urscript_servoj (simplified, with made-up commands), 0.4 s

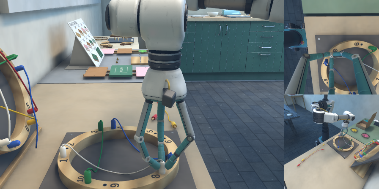R joints 106 32 -101 110 -86 81 -73, 452 -35 825, 0 0 -100, 87 -50 0, 11, tips 0 -12 199, 10 6 199, -11 6 199. Torso joints 243. Base. Camera 506 465 1145, -2 -95 -32, -100 3 0
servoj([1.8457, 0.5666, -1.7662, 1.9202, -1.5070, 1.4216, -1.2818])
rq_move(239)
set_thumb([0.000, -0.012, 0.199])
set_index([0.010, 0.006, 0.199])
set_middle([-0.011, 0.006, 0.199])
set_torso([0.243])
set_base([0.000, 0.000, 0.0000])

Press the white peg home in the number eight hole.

servoj([2.0441, 0.5161, -2.0064, 1.9232, -1.3795, 1.2329, -1.3089])
rq_move(255)
set_thumb([0.000, -0.010, 0.198])
set_index([0.008, 0.005, 0.198])
set_middle([-0.007, 0.003, 0.198])
